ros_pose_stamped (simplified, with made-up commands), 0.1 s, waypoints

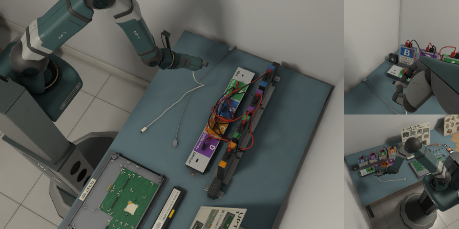R 461 -371 159, 58 5 -81, 10 -99 1, 2, tips 19 34 106, 18 57 108, 7 45 62. Base. Camera -285 -800 1431, 35 28 -89, 50 -86 -7
pose: {position: {x: 0.4613, y: -0.3711, z: 0.1590}, orientation: {x: -0.950, y: -0.048, z: -0.308, w: 0.013}}
gripper: {position: 0.0019}
thumb: {thumb_x: 0.0189, thumb_y: 0.0343, thumb_z: 0.1062}
index: {index_x: 0.0184, index_y: 0.0573, index_z: 0.1078}
middle: {middle_x: 0.0065, middle_y: 0.0451, middle_z: 0.0624}
base: {forward: 0.0000, left: 0.0000, turn_left: 0.000}

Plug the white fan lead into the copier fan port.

pose: {position: {x: 0.4617, y: -0.3704, z: 0.1586}, orientation: {x: -0.950, y: -0.049, z: -0.309, w: 0.013}}
gripper: {position: 0.0000}
thumb: {thumb_x: 0.0184, thumb_y: 0.0388, thumb_z: 0.1047}
index: {index_x: 0.0187, index_y: 0.0525, index_z: 0.1054}
middle: {middle_x: 0.0066, middle_y: 0.0444, middle_z: 0.0631}
base: {forward: -0.1350, left: -0.0027, turn_left: 0.038}
